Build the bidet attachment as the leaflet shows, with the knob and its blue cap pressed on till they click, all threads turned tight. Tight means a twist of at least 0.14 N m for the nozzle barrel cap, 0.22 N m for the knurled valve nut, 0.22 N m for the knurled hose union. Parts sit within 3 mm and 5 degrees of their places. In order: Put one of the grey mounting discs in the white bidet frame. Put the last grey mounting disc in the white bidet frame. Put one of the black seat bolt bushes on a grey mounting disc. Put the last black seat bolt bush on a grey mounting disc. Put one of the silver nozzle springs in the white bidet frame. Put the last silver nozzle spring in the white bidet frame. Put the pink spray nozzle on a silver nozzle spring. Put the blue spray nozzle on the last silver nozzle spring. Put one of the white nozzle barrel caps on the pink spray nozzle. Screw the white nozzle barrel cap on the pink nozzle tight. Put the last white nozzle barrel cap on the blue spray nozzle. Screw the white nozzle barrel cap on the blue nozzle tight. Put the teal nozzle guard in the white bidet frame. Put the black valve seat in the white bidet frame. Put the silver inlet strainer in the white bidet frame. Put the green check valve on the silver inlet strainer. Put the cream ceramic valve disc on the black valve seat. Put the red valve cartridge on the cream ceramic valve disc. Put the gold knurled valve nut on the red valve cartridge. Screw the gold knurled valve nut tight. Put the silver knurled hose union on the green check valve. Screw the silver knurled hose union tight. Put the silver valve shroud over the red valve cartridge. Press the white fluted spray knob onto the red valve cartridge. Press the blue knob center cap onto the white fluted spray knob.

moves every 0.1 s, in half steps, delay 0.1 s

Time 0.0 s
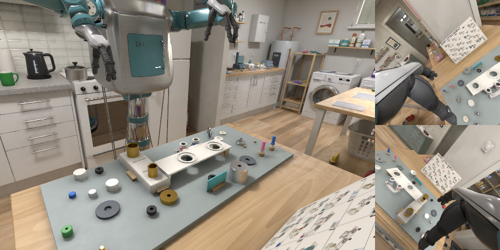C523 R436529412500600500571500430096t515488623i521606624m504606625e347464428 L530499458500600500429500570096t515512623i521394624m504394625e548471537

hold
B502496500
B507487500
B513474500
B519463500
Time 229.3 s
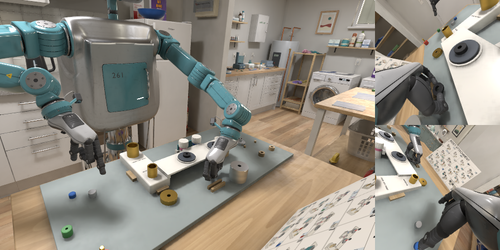C523 R439579363502600499587498451071t515488623i515603625m507544575e346514369 L527604387500600500555500584015t517474606i518433608m506456565e517537469

L453452512500474500500
L435452516500468500500
L420456521500466503500
L411462523499464504500
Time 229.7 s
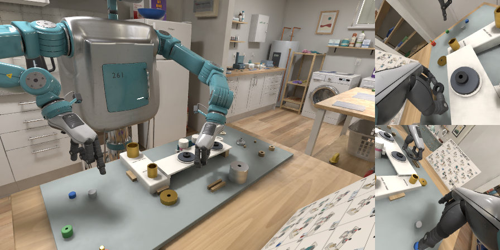C523 R439579363502600499587498451071t515488623i515603625m507544575e346514369 L515592391502600500535499594015t517474606i518433608m506456565e528536482

L408468523500464503500
L408474523501464501500
L409478524501464501500
L411482523499464501500
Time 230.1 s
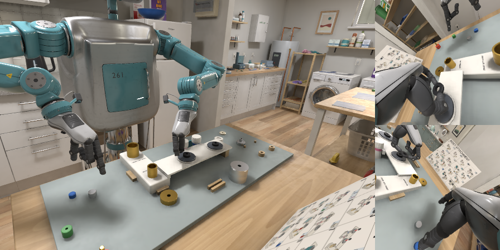C523 R439579363502600499587498451071t515488623i515603625m507544575e346514369 L496586396501600500509500600015t517474606i518433608m506456565e531535486

L411484523499464501500
L408488523500464500500
L406494524501464499500
L408498523501464501500
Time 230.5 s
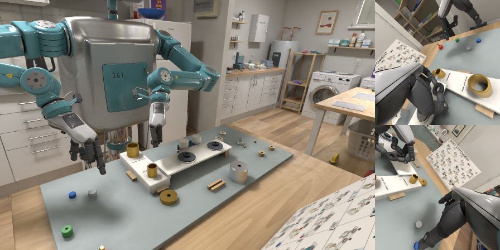C523 R439579363502600499587498451071t515488623i515603625m507544575e346514369 L476583401501600500482501598015t517474606i518433608m506456565e524541480

L415504521501466501500
L430510517501472499500e443520461
L453514512501482499500
L479518507500490500500
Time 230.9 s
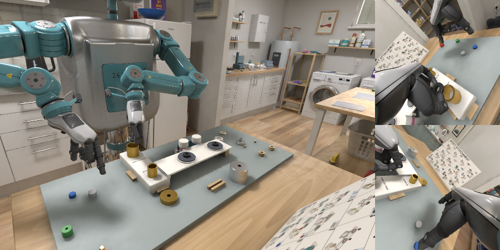C523 R439579363502600499587498451071t515488623i515603625m507544575e346514369 L459584406500600500460500592015t517474606i518433608m506456565e511547470

L494514503
L500508500
hold
hold
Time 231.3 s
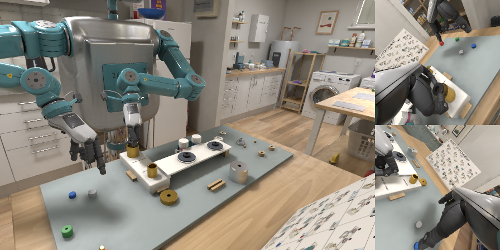C523 R439579363502600499587498451071t515488623i515603625m507544575e346514369 L458586406500600500457500590015t517474606i518433608m506456565e508549469

hold
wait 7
L501502501497500497500
L500506503496500496500
L500508503496500496500
